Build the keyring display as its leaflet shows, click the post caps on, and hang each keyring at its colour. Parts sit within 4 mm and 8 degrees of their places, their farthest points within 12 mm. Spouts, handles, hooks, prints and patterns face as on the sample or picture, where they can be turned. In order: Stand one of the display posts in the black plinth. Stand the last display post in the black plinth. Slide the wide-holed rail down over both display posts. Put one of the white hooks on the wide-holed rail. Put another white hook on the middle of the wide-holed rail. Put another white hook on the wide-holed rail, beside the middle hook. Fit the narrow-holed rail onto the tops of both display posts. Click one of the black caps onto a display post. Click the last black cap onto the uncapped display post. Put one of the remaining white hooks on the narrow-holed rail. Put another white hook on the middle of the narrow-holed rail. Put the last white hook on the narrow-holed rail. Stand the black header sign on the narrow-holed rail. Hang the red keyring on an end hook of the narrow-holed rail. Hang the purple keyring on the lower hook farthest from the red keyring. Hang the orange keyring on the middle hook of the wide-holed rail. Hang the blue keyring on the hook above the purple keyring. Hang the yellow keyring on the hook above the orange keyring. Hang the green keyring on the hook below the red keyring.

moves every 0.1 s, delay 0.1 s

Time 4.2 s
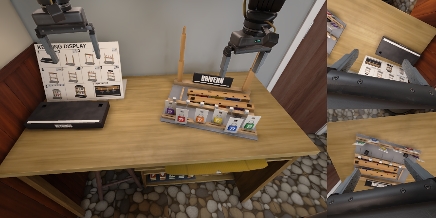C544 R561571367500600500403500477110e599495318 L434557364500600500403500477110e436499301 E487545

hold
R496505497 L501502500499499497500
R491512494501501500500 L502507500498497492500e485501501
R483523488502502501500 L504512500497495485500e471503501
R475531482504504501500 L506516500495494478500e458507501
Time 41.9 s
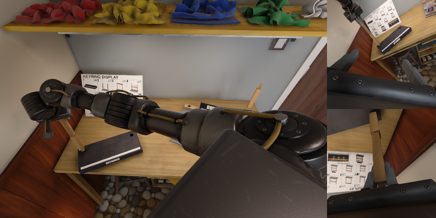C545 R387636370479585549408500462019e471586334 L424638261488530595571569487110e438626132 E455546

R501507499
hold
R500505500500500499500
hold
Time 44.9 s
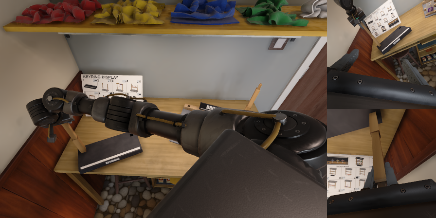C545 R386642370479585549408500462019e470587333 L424638262488530595571570487110e437626132 E455546

hold
hold
R500498499
R501495499
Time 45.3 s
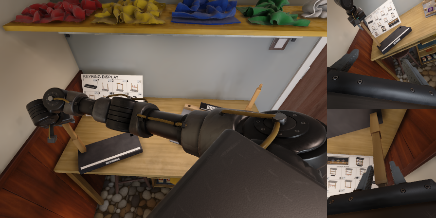C545 R387643370480585549408501462041e471588333 L424638261488530595571570487110e438626132 E455546

R502491496e502499503
R506490487e505506502
R510489476
R515490471
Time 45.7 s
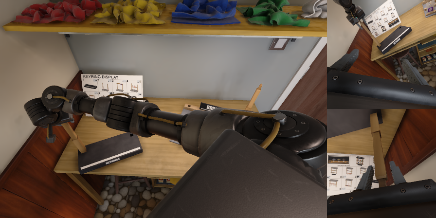C545 R388640368480585549408500461041e472588333 L424638261488530595571569487110e438626132 E455546

R520492473499499499500
R529502483498499498500
R539515496497500496500
R548528511495501495500
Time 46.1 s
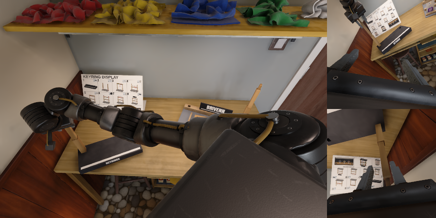C545 R395637358480585548408501460041e476599330 L424639261488530595571569487110e438626132 E455546

R555535521493501494500e533541492
R559536528491502495500e536539494
R560534530491503496500
R560529533492504497500
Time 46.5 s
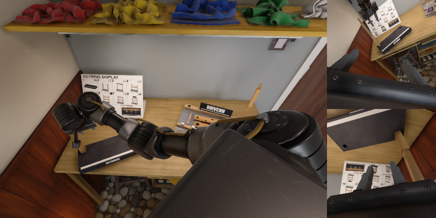C545 R415649364486590541408503461041e487615326 L424638261488530595571569487110e438626132 E455546

R560526535493505498510
R560521537494506500500e532519501
R561519538494506501500e533518501
R562515537495507501500
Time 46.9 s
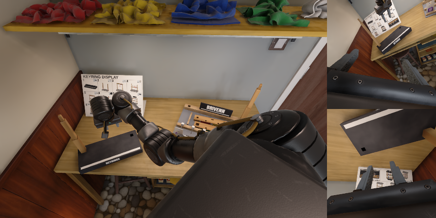C545 R438659378490594532406501467046e499623327 L424638261488530595571569487110e438626132 E455546

R562512536497507501500
R563509535499508501500
R565508534499508502500
R566505533500508501500
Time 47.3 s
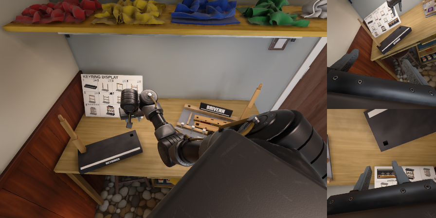C545 R461664392491596528403498475051e511628328 L424639261488530595571569487110e438626132 E455546

R567504531500508501500
R568501529501508501500
R569500526501508501500
R569497524502508500500
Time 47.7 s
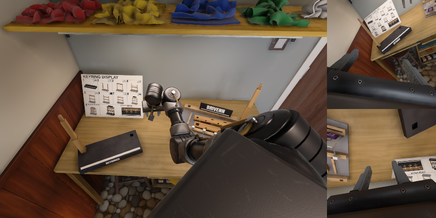C545 R487666405492596528401496486051e521630330 L424639261488530595571569487110e438626132 E455546

R571496522502509499500
R572494520503509499500
R573492517503509499500
R572490514504508499500
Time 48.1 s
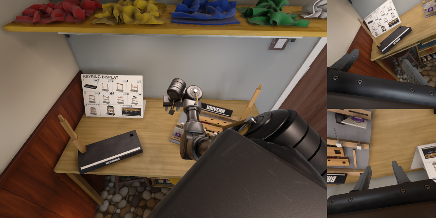C545 R514664414495595532400496497051e530631332 L424639261488530595571569487110e438626132 E455546

R573488512504508498500
R572486509504508498500
R573484507504508498500e523499503
R573483503504508498500
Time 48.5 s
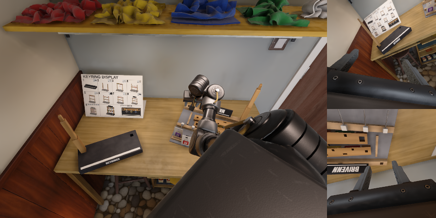C545 R542660419500593537400497507051e539630335 L424639261488530595571569487110e438626132 E455546

R573482501504509497500
R572481498504509497500
R573480496504509498500
R572479493504508498500
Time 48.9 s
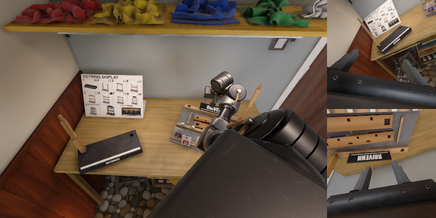C545 R570653420506591541402499518051e548629336 L424638261488530595571569487110e438626132 E455546

R571478492504508497500
R570477490504508497500
R569477489505509497500
R566479491505508498500
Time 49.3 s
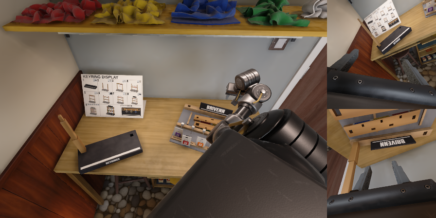C545 R597645417513588545404500528051e558625339 L424638261488530595571569487110e438626132 E455546

R560482494504507498500e542487498
R546489501503505499500
R532495506502503499500
R516500506
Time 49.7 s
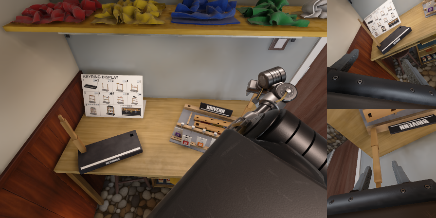C545 R620638415519585548407500537051e572621339 L424639261488530595571570487110e438626132 E455546

R505499503501501499500
R499500500
hold
hold
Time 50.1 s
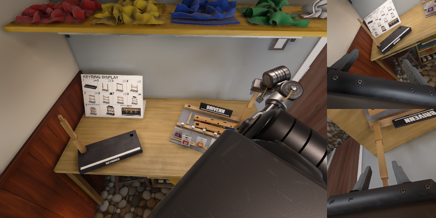C545 R624638417521585549408500539051e578620337 L424639261488530595571569487110e438626132 E455546

hold
R503504507
R505507513500502500500
R508509518
